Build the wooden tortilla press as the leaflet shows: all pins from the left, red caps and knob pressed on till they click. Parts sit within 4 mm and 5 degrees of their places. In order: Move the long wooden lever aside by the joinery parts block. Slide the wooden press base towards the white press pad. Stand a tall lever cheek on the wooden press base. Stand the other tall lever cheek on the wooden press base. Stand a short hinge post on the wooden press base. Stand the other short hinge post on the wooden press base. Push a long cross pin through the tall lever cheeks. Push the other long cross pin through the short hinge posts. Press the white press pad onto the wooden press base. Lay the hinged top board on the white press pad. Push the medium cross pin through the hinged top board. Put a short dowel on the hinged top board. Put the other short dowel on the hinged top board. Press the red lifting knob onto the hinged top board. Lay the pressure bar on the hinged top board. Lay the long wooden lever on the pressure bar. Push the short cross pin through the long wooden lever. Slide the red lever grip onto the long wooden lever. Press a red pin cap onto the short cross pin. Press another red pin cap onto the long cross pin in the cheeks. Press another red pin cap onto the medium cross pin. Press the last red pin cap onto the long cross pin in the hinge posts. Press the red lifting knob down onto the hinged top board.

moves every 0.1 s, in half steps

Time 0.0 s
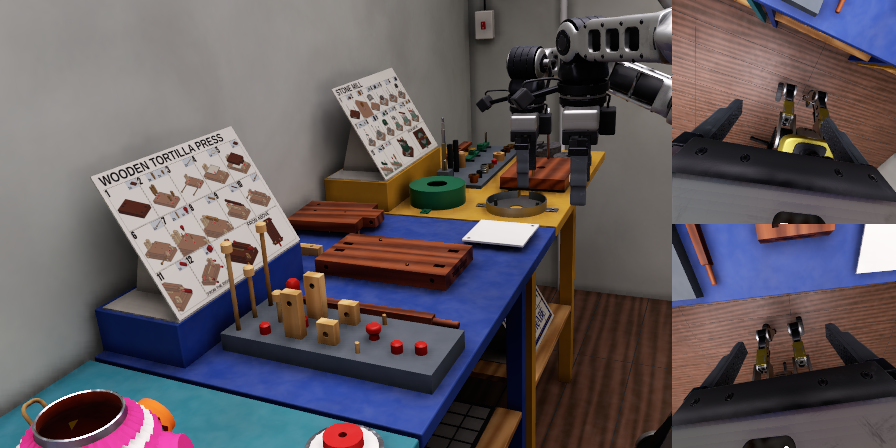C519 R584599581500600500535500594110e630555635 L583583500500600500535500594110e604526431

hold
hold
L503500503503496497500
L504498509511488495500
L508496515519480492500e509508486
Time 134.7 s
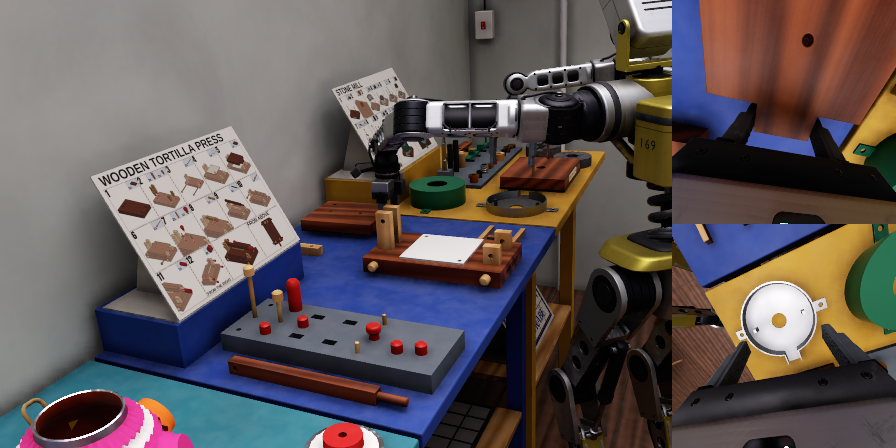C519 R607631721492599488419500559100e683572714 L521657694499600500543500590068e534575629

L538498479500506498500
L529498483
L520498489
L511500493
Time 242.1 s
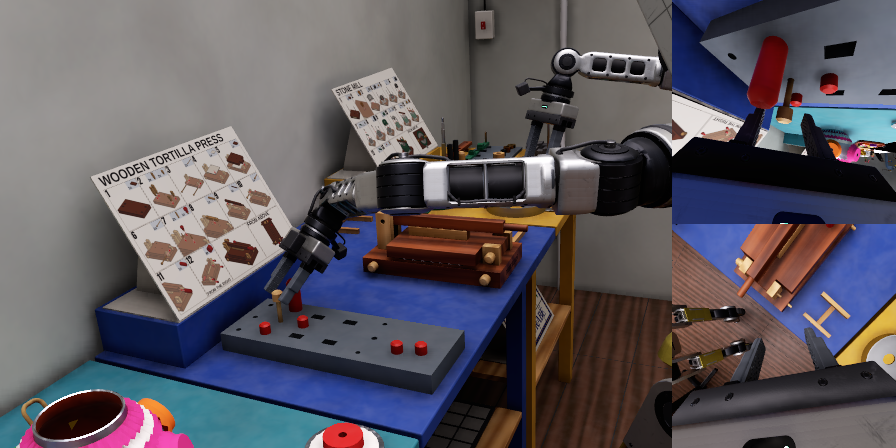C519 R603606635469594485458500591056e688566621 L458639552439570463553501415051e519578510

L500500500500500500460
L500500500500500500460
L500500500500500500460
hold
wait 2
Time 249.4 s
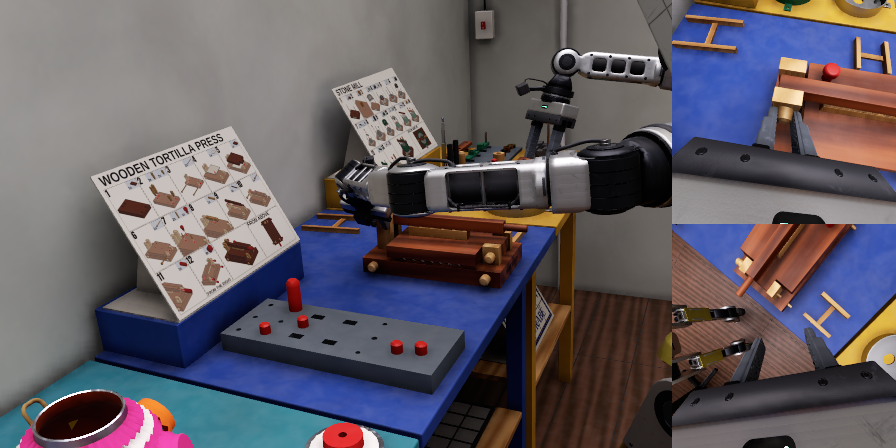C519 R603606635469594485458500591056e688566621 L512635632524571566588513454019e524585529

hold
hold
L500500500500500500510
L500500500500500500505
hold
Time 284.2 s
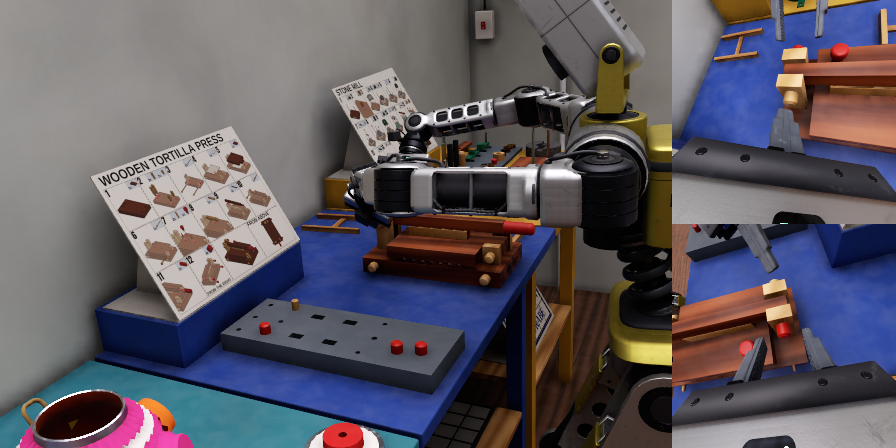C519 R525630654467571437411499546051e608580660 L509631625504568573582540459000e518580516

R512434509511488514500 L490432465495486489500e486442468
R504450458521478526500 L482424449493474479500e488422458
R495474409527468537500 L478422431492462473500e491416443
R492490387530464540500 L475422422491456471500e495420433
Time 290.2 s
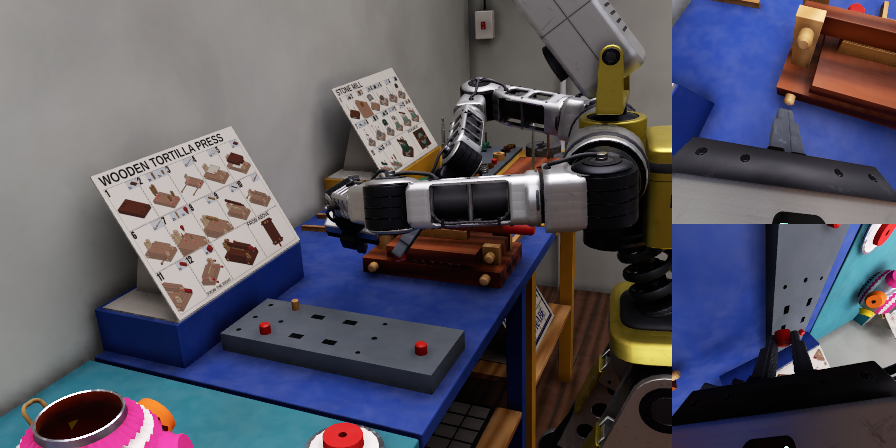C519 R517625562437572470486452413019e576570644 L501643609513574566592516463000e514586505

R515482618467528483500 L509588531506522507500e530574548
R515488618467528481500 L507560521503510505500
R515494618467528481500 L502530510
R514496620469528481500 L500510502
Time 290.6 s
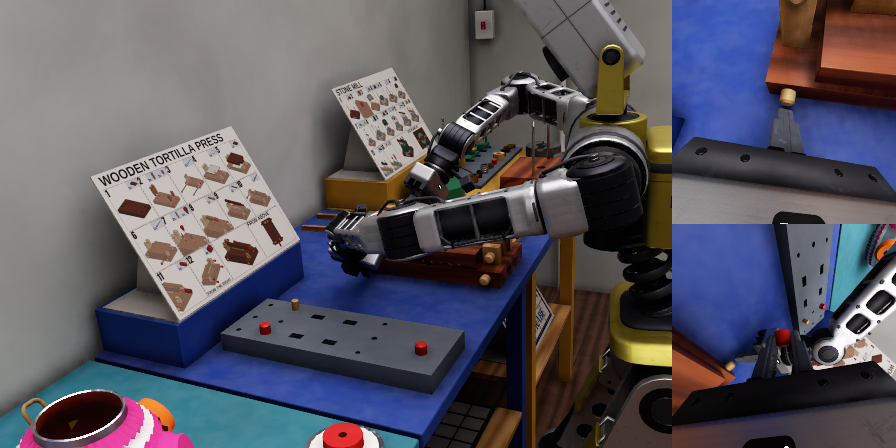C519 R520622587440572465462436433019e602572659 L503657613518573566587520455000e519597513

R514498620469528481500 L500500500500500500500
R516500620469528481500
R515502618471528480500
R515502618470528478500
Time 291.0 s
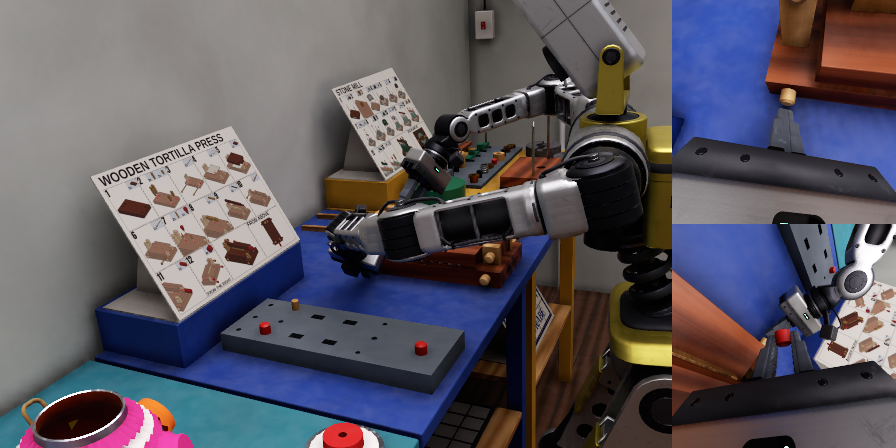C519 R524622613442572461441430459019e622575662 L503657613518573566587520454000e520597513

R515500618468526479500
R515500618468526479500e530504497
R515500618470528478500e516498498
R515500618472528478500
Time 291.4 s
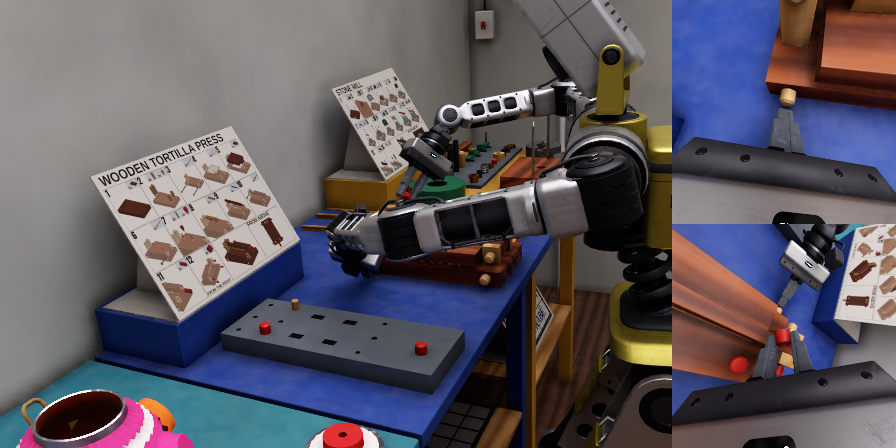C519 R527622639445571455425435489019e629577662 L503657613518573566587520455000e520597513

R517506617470528476500
R514514614469530474500
R512538602466532471500
R511568582466534469500
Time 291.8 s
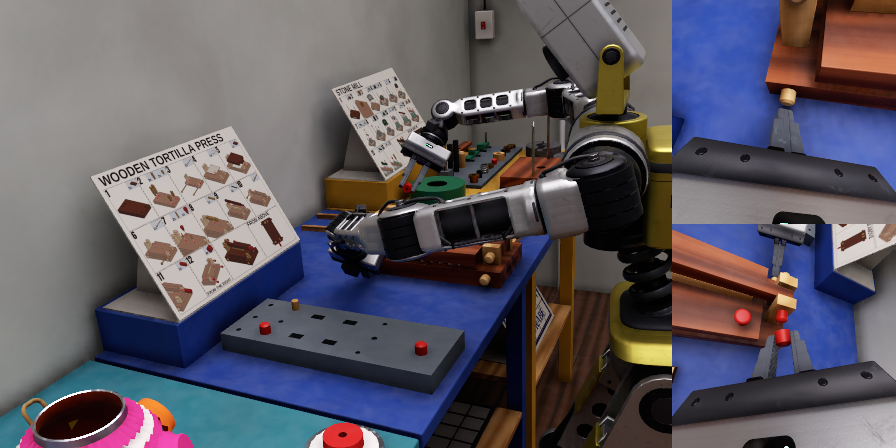C519 R531625663448570450415451520019e625578662 L503657613518573566587520455000e520597513

R507596546468530470500e449522500
R501608514476524475500e457532494
R495592497486516485500e470536495
R498568492492510492500e483534496
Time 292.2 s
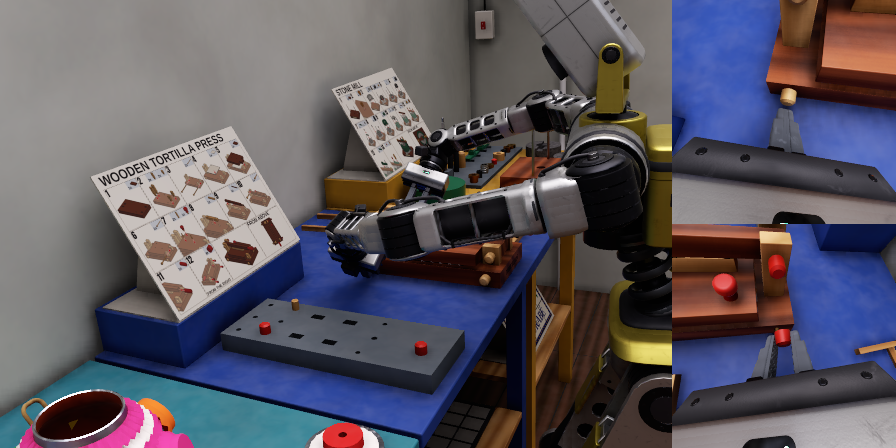C519 R531646668451569446414473543019e615584661 L503657613518573566587520455000e520597513

R499534494
hold
hold
hold
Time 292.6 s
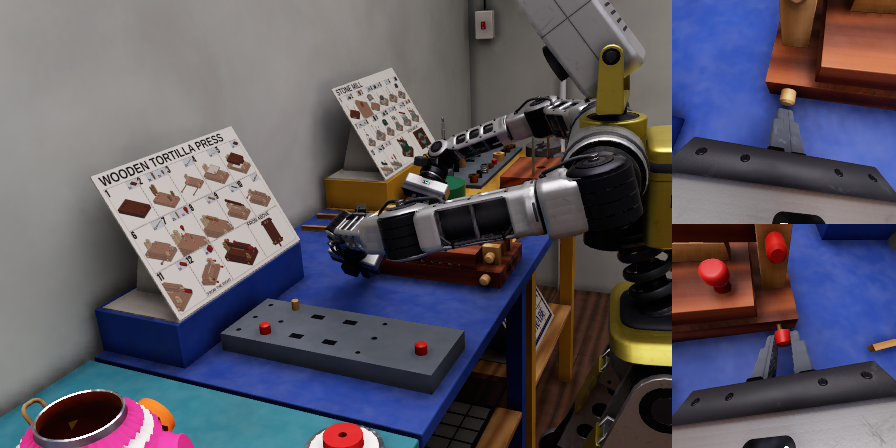C519 R531650668451568446414475545019e615587661 L503657613518573566587520455000e520597513

hold
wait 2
R498514500 L500498502
R498528500 L501498506
R500532498e497524495 L502498508
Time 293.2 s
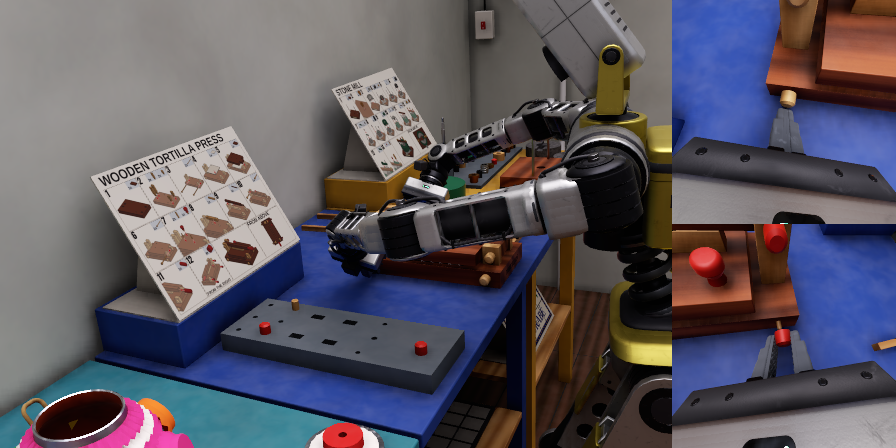C519 R531653668451568446414475545019e613588661 L503657614518573566587520455000e520597513

R499528496 L503500505
R499518494 L503500503
R494506493 L503500503
R493500489 L501500504
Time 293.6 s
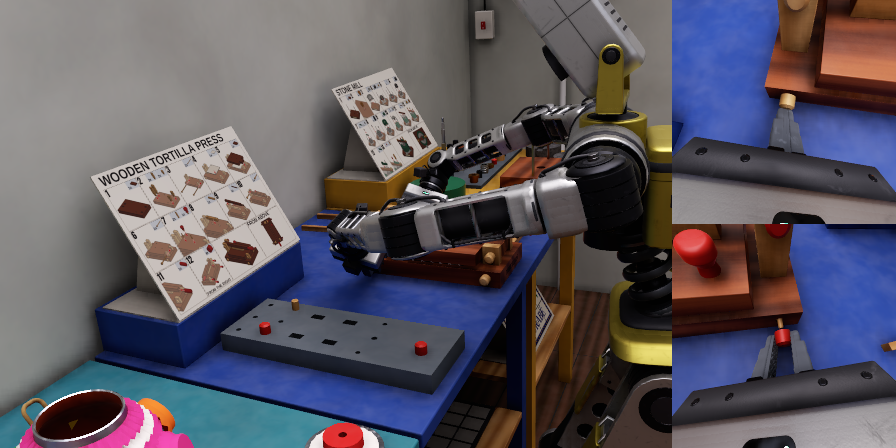C519 R530657666451568446414475545019e613591660 L503657615518573566587520455000e520597514

R493498487 L501500504
R495498489
R495500489
R496500493
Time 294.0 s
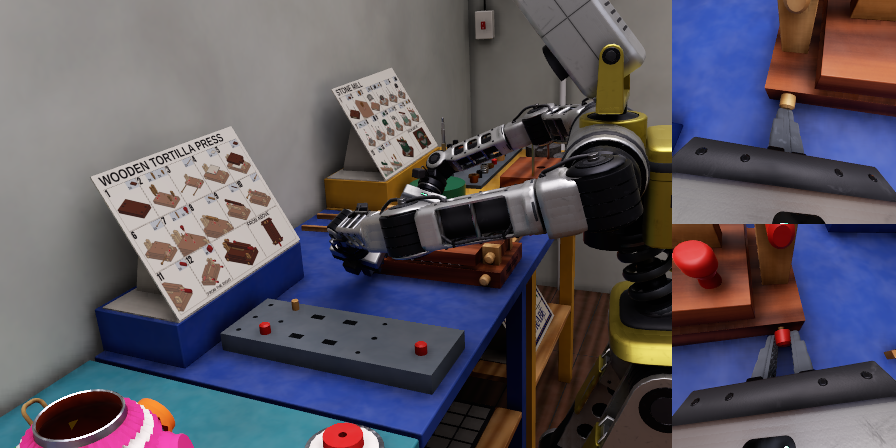C519 R529657664451568446414474545019e613591660 L503657615518573566587520455000e521597515

hold
hold
hold
hold
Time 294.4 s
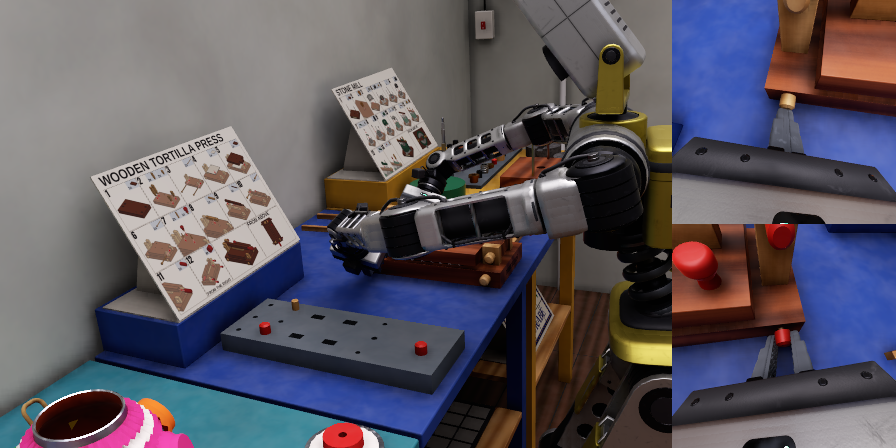C519 R529657664451568446414475545019e613591660 L504657615518573566587520455000e521597515

R497500497 L500500502
R496500493 L503500503
R495500489 L506500507
R492500485 L509498512
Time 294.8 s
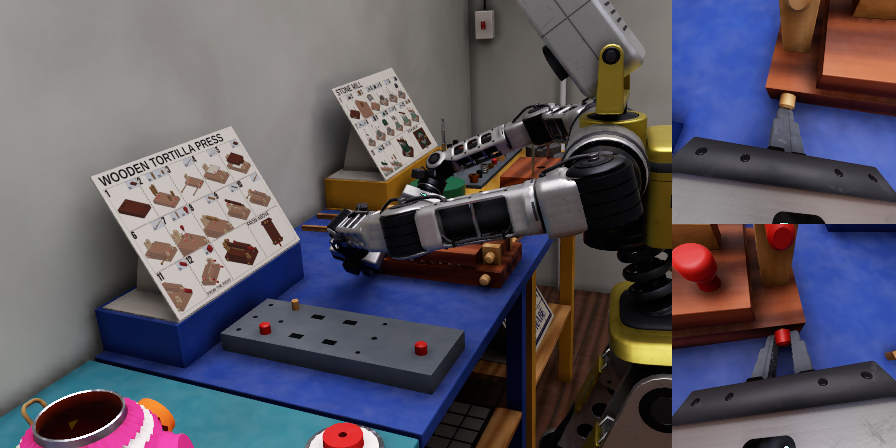C519 R529657663451569447415475546019e614591660 L503657615517573566587520455000e521597515

R490500482 L512498516
R489500478 L515498519502502500500
R488500476 L517498521
R488498476 L519498520
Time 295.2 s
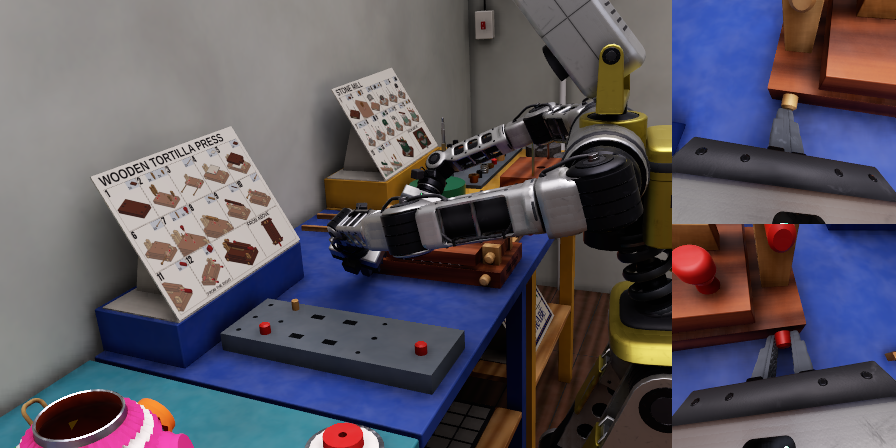C519 R528657663451570448415474546019e614591660 L503657616516574565587521455000e521597516

hold
R489500478497496503500
R492500483 L517496512
R494500491 L514496507
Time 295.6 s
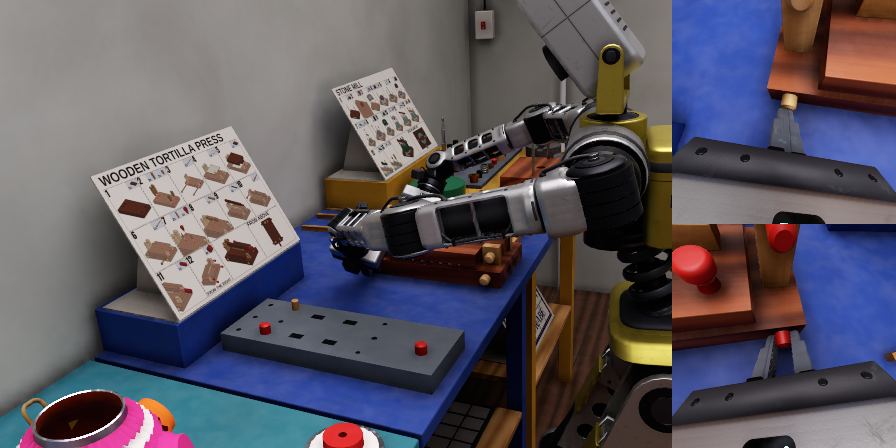C519 R528657663451570447415474545019e614591660 L503657616516574565587521455000e521597516

R497500497 L509498502
R500500500 L505500497
R500500502 L503500495
L500500498
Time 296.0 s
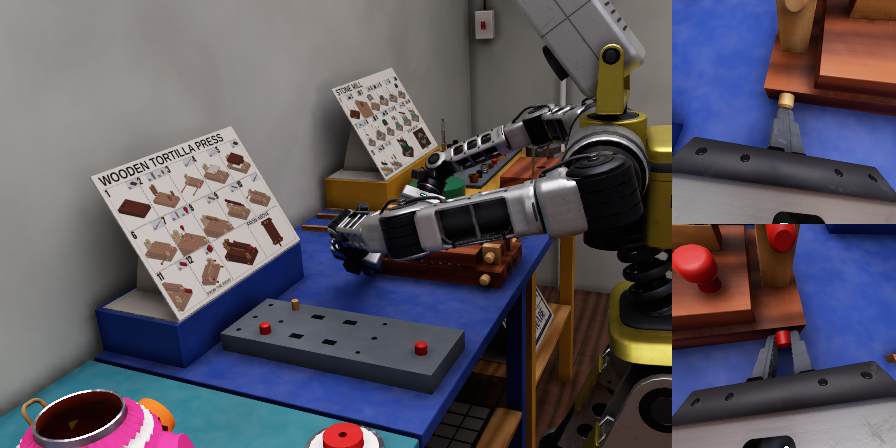C519 R528657663451569446414474545019e613591660 L504657615518573566587521454000e520597514

hold
hold
hold
hold
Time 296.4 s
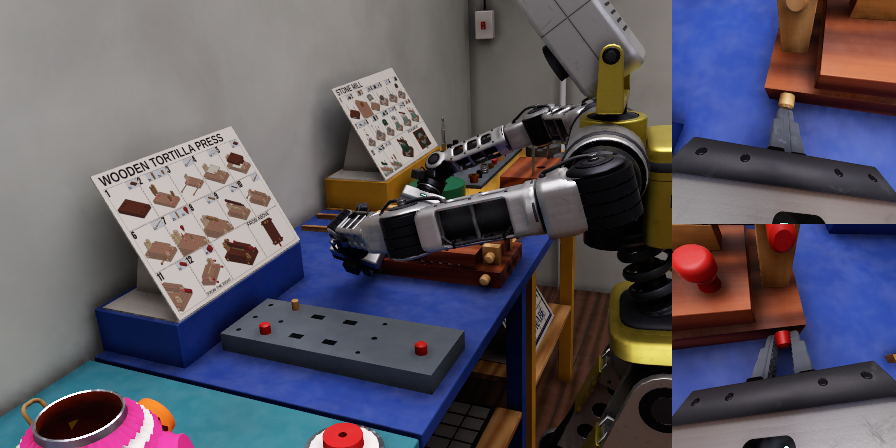C519 R528657663451569446414474545019e613592660 L503657615518573566587521454000e520598514

R500500502500500500510
R500500502500500500505
hold
hold
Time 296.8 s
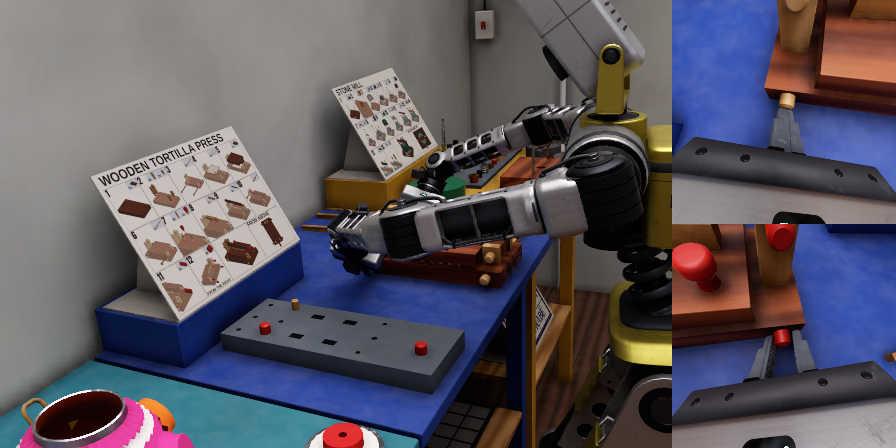C519 R528657663451569446414474545024e613591660 L504657615518573566587521454000e520598514

hold
hold
hold
hold
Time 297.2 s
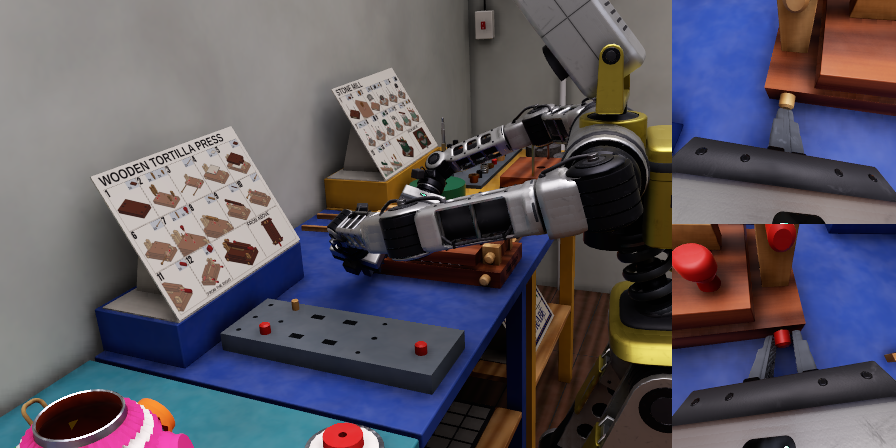C519 R528657663451568446414474545024e613592660 L503657615518573566587521454000e520598514

hold
hold
hold
R516480515 L495486489
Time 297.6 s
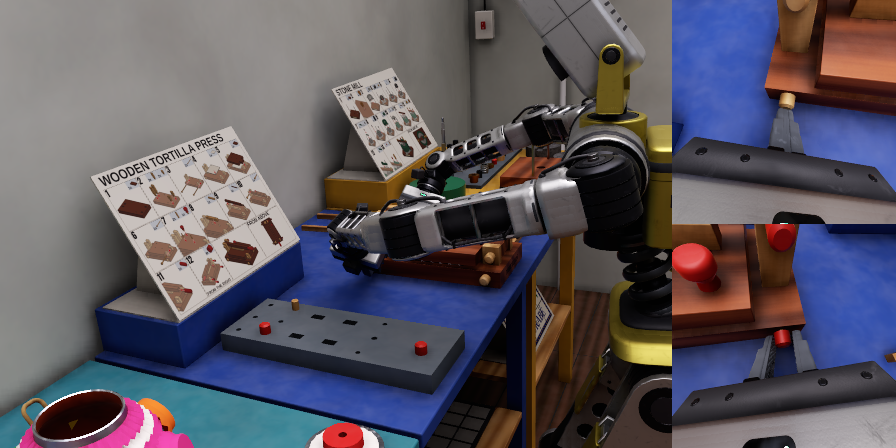C519 R529657663451568446414474545024e613592660 L504657615518573566587520454000e520598514

R529458526500502498500 L490470476
R528436514496506493500 L485450462500498500500
R517426486490510484500 L484438450500498498500e468452444
R504418454485516473500 L477436427497498497500
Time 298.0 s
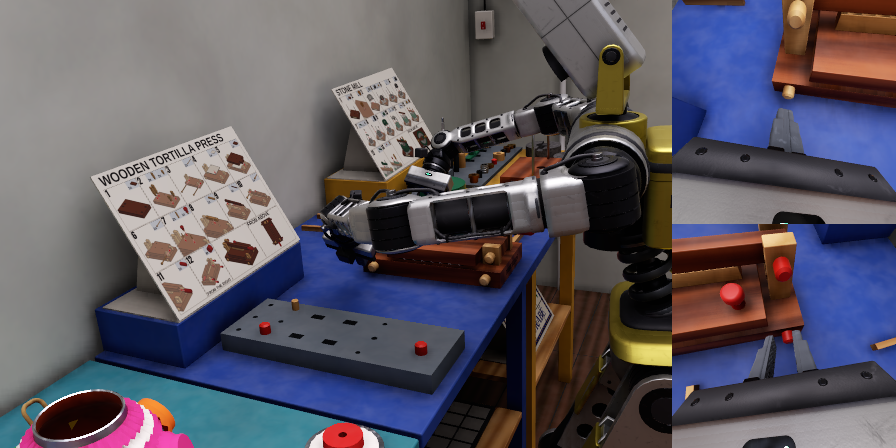C519 R534643664454570446415484551024e620586662 L500645606517573566587520455000e515591505

R496416431483522463500 L472442406496496493500
R493414419482524459500 L469446394496496493500
R493416417482526457500 L468448392496496493500e490468404
R492420415484526457500 L467450395496496493500e497468410
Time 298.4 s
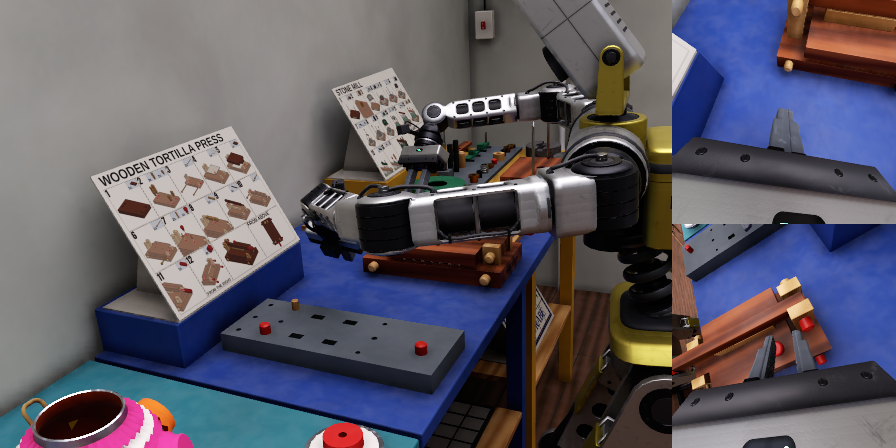C519 R532624647466576444426515566024e622580662 L493634583518574565590515458000e511583484

R492424412484528457500 L467450395496498493500e504472413
R492434403486528456500e464470496 L467450395496498493500e507476416
R492446397487530454500e460468495 L469450394494496493500e517476422
R488460390488530456500e451470491 L467448393496496493500e516476428
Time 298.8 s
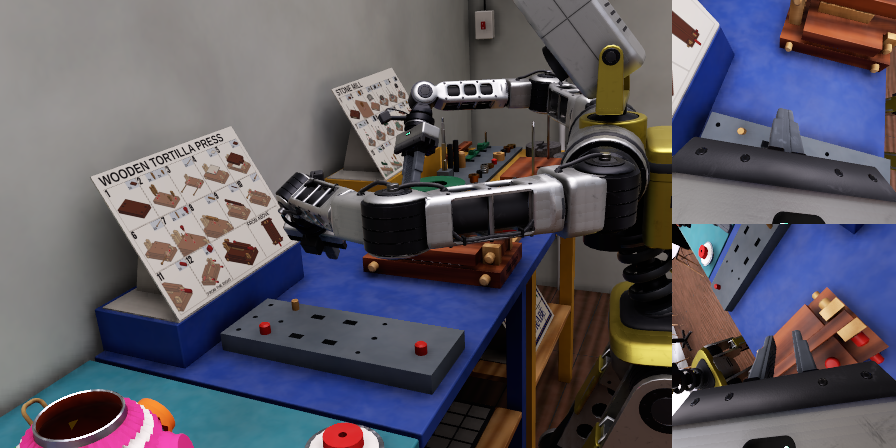C519 R530611625479579443451542576024e615573661 L486623561519575563592509461000e513577466

R487476386489530455500e444476489 L467450393496496493500
R487488384491530455500e437478484 L467450393496496493500
R489496383492530457500e433476479 L467448395495496495500
R489500383494530458500 L467450395495496495500
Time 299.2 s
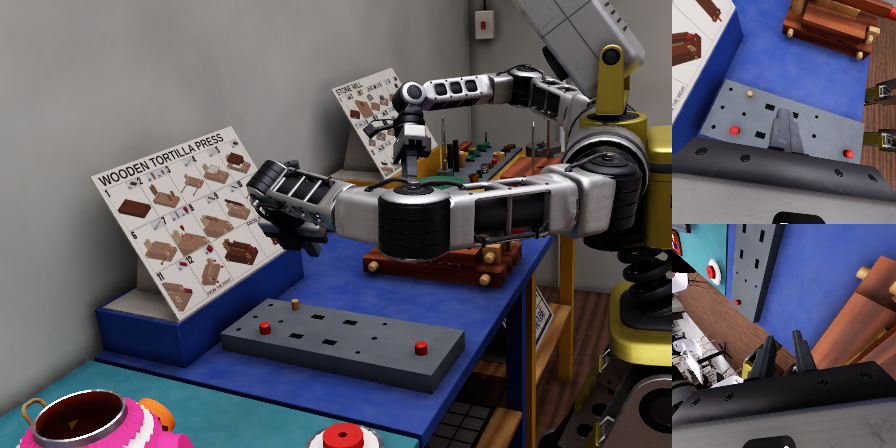C519 R528609600492581441485557581024e601568658 L479612538520576562593504464000e517572453

R489500383496530458500 L468452399496496493500
R487500384496530458500 L474462418497498495500
R487500384498528457500e421476451 L482474443497498497500
R489504383500528457500e418472439 L492486473
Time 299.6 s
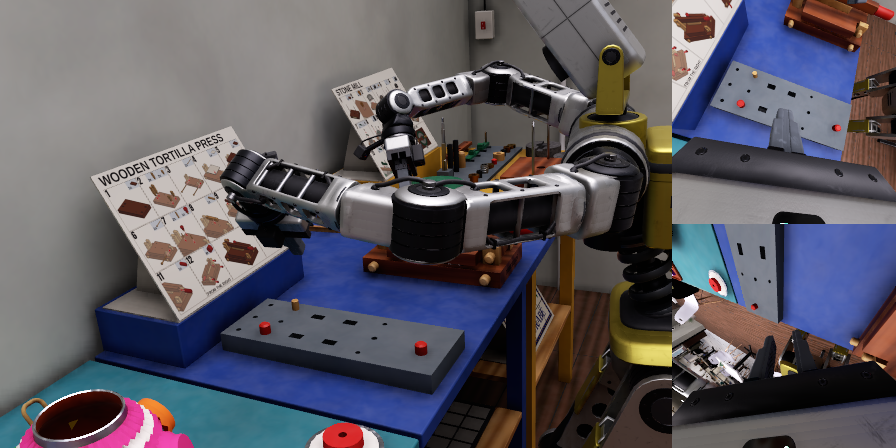C519 R525609575506580441521557579024e584563649 L474604522522576561594501466000e521571447

R489508383502530456500e420480432 L496496493
R487518386502530456500e423492428
R488530390504530456500e429502424
R489542392506530455500e430524420 L500500500
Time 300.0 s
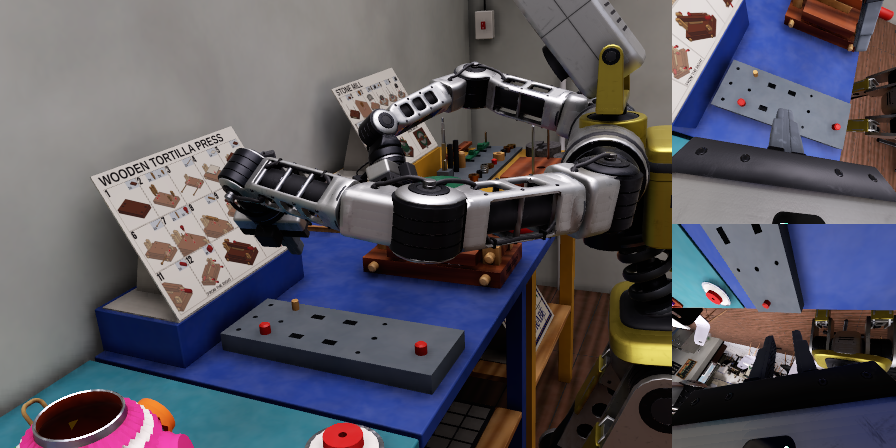C519 R523614550519578440555542572024e567561633 L474604522522577561594500466000e521570447

R490550396506528457500e436544421
R491556399506528457500e441560417
R491560401509528459500e451562413
R492566405511526460500e460568409
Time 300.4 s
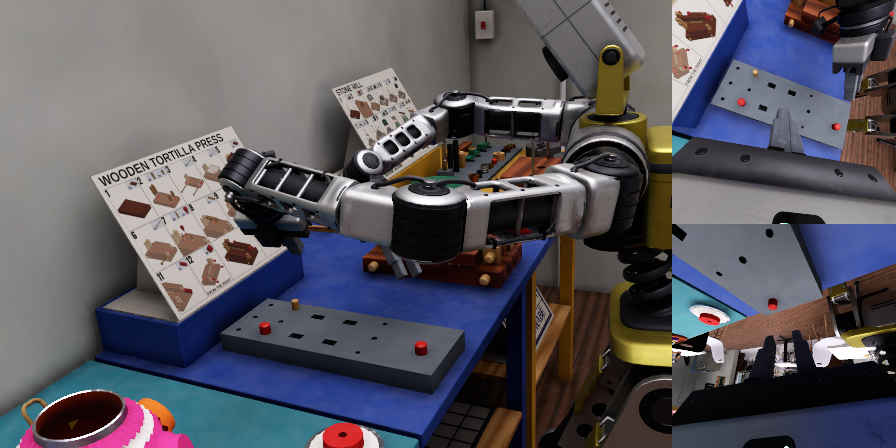C519 R521626528531574440578516560024e554572615 L474604522522577560594500466000e521571447

R493568411510522465500
R499560434507516476500
R503546462503508487500
R503526485501504496500
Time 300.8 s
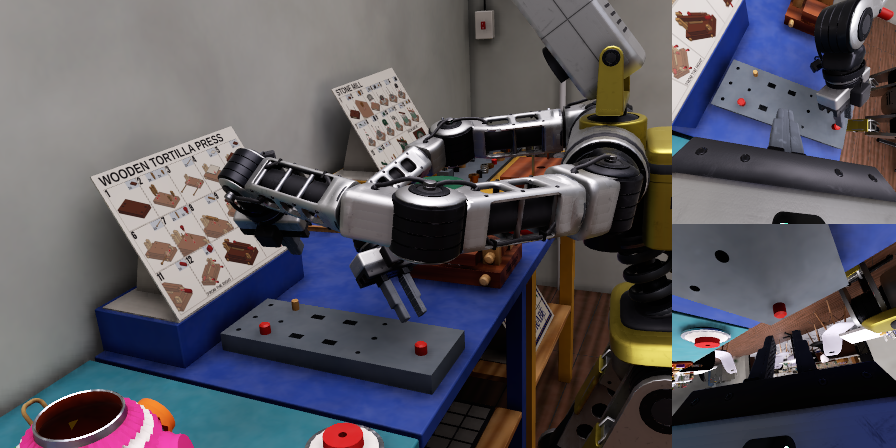C519 R521638516538571440585499553024e550583599 L474604522522577561594500466000e521571447

R499510496
hold
hold
R500500502500500500526
hold
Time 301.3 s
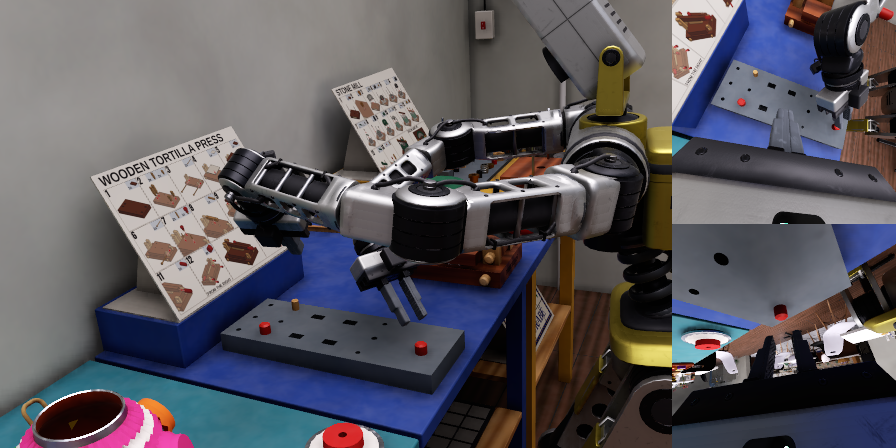C519 R521638516537571440585500553038e550584599 L474604522522577561594500466000e521571447

hold
hold
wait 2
R503516495
R505532488
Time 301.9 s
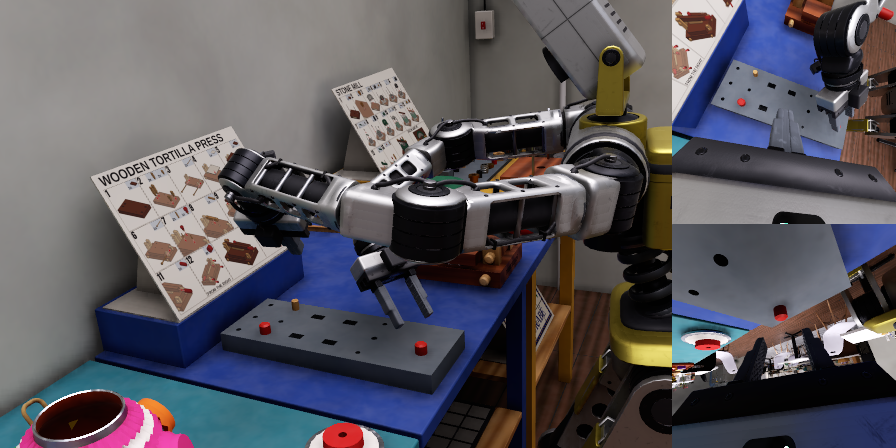C519 R521638516537571440585500553050e550584598 L474604522522577561594500466000e521571447

R509544486
R509544486500500502500
R509536488
R506526490
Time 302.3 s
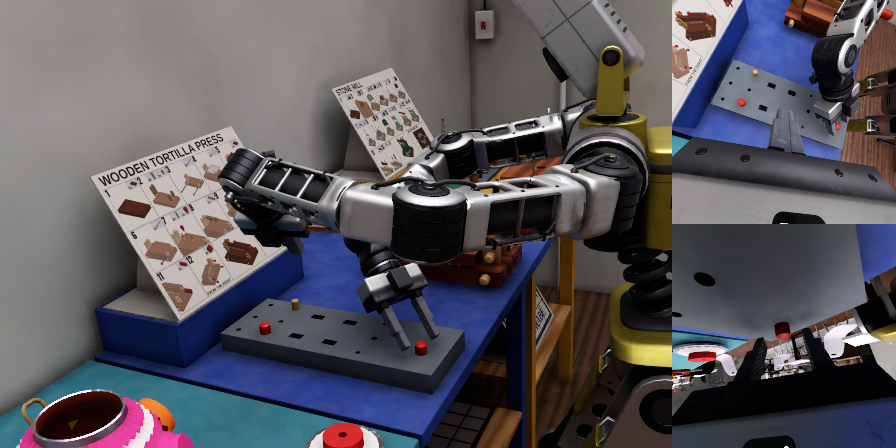C519 R523648513537571440585500553050e550590596 L474604522522577561594500466000e521571447

R503514495
hold
hold
R500500500500500500460
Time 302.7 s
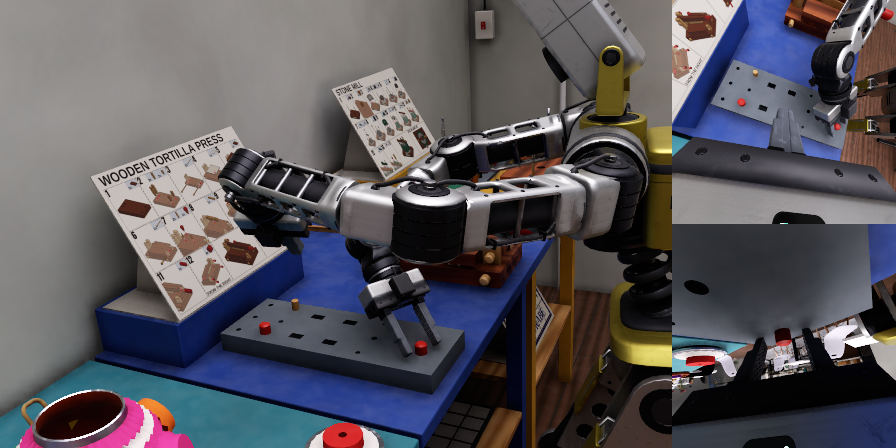C519 R523650512537571440585500553050e550591595 L474604522522577561594500466000e521571447

R500500500500500500460
R500500500500500500464
hold
hold
hold
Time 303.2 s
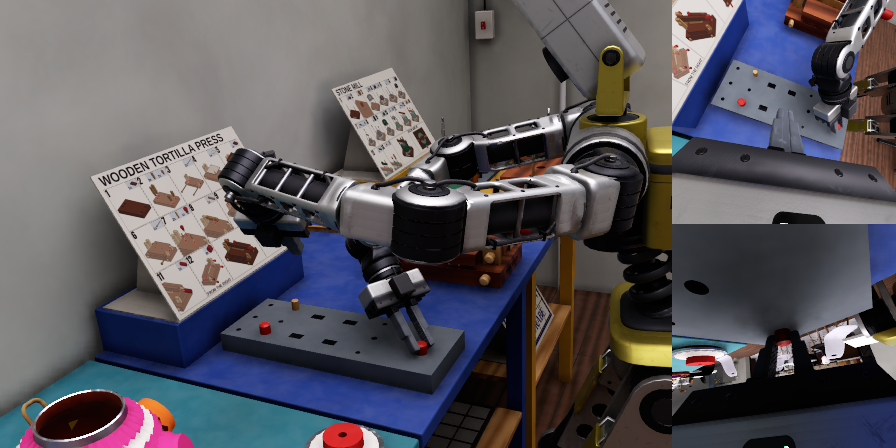C519 R523650512537571440585500553020e550591595 L474604522522577561594500466000e521571447

R500480500
R501458504 L502502501
R508438517 L520508514500502500500
R518426533 L540518532
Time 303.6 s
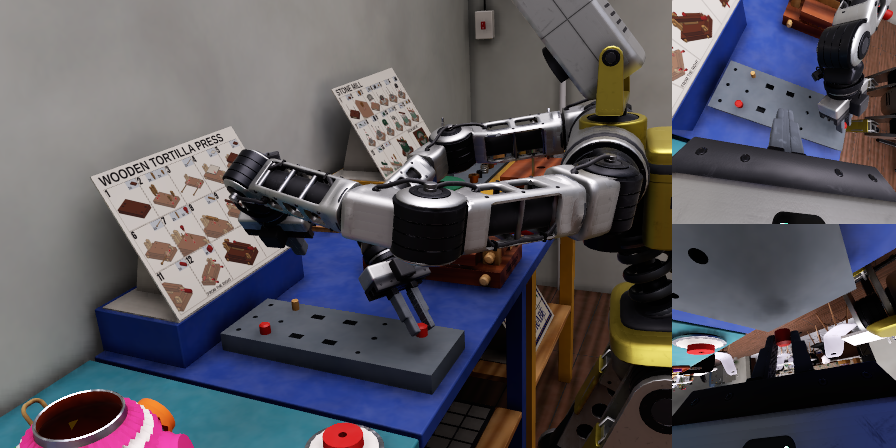C519 R524640514537571440585500552020e550586599 L477606524522577560594500465000e521571446

R529420555 L563526549500502500500e505502488
R541420570 L578534560500504500500e509502486
R546422582498498500500 L585536564502504500500e504504493
R549426585499496502500e545452594 L587538564501504498500
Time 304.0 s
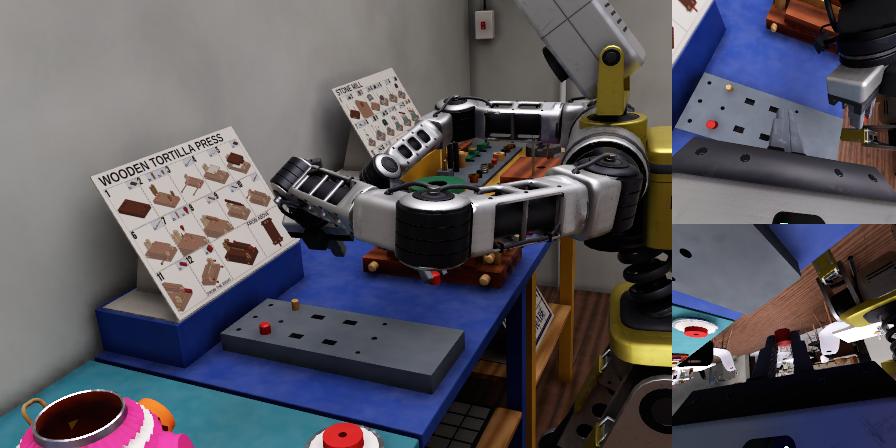C519 R533623530536571440585502553020e555575617 L494613537524576560593500463000e522572444

R550434589496492507500e555458594 L585536564
R553444594493488516500 L587536564500504500500
R554460600489482525500 L587538564500504500500
R555474604487476534500 L585536564502504500500
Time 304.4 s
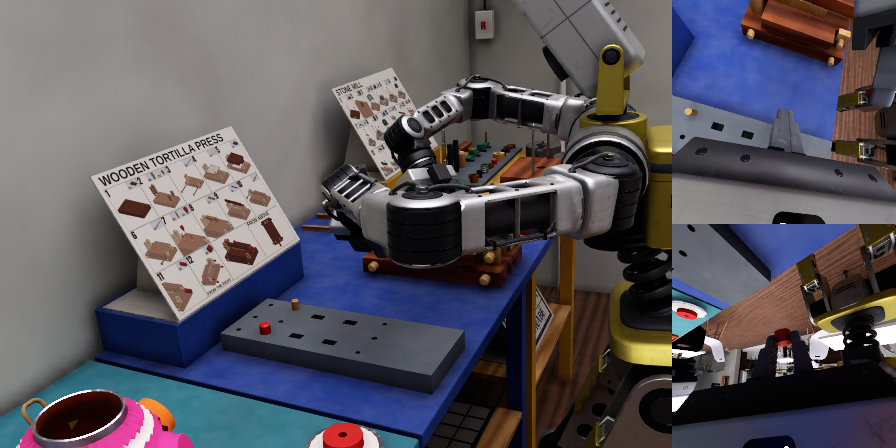C519 R544612550531573439578518560020e569568638 L512621550526576560592500461000e520573448

R556488608487470542500e606510592 L585536564502504500500
R556496608487466548500e618512583 L585536564502504500500
R556500608488464552500 L585536564502504500500
R556504608490464552500 L587536564
